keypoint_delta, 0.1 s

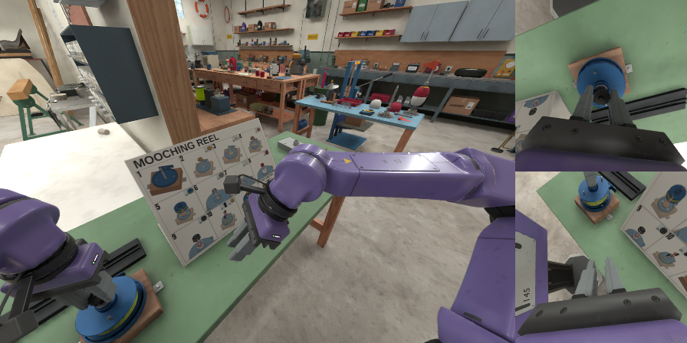R -43 333 193, -56 81 -15, -26 0 97, 18. L -306 382 127, 1 100 0, -96 1 -29, 30. Base. Camera 496, 0 58 81, 100 0 0

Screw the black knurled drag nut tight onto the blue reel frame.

R499500500500500499500500499 L499500499490500498510500502
